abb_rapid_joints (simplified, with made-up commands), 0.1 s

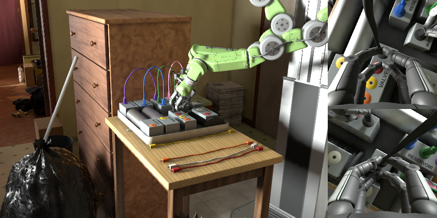R joints 59 -39 64 67 59 -101 41, 354 -424 107, 47 12 -87, 34 -94 5, 1, tips 20 -6 146, 18 11 146, -18 5 145, -18 -5 145. L joints -49 32 26 23 35 -64 69, 458 -334 110, 10 -49 -87, -98 -18 -2, 1, tips 19 6 145, 18 -11 146, -18 -5 147, -18 5 147. Torso joints 814. Base. Camera 1470 956 636, -56 -77 -31, -81 59 0
T_ROB_R: MoveAbsJ [58.8,-38.9,63.6,67.1,59.2,-100.8,40.7], v10, fine, tool0;
T_ROB_R: g_MoveTo 0.5;
T_ROB_R: Set_thumb [19.6,-5.9,145.8];
T_ROB_R: Set_index [18.4,10.6,146.1];
T_ROB_R: Set_middle [-18.4,5.1,145.4];
T_ROB_R: Set_ring [-18.4,-5.0,145.4];
T_ROB_L: MoveAbsJ [-49.2,31.5,25.5,22.8,34.6,-63.8,69.5], v10, fine, tool0;
T_ROB_L: g_MoveTo 1.5;
T_ROB_L: Set_thumb [19.0,6.4,145.1];
T_ROB_L: Set_index [18.4,-11.1,145.6];
T_ROB_L: Set_middle [-18.4,-4.9,146.7];
T_ROB_L: Set_ring [-18.4,4.9,146.8];
Set_torso [814.4];
Set_base [0.0,0.0,0.0];

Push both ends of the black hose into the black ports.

T_ROB_R: MoveAbsJ [58.1,-37.0,61.4,64.7,57.6,-99.1,40.1], v150, fine, tool0;
T_ROB_R: g_MoveTo 0.0;
T_ROB_R: Set_thumb [18.8,11.7,136.7];
T_ROB_R: Set_index [18.4,-16.2,132.6];
T_ROB_R: Set_middle [-18.4,-17.7,132.5];
T_ROB_R: Set_ring [-18.4,17.7,132.6];
T_ROB_L: MoveAbsJ [-49.4,36.1,19.7,19.8,33.5,-61.1,68.1], v300, fine, tool0;
T_ROB_L: g_MoveTo 0.0;
T_ROB_L: Set_thumb [18.1,-10.1,136.5];
T_ROB_L: Set_index [18.4,14.6,132.5];
T_ROB_L: Set_middle [-18.4,22.0,130.8];
T_ROB_L: Set_ring [-18.4,-22.0,130.8];
Set_torso [812.2];
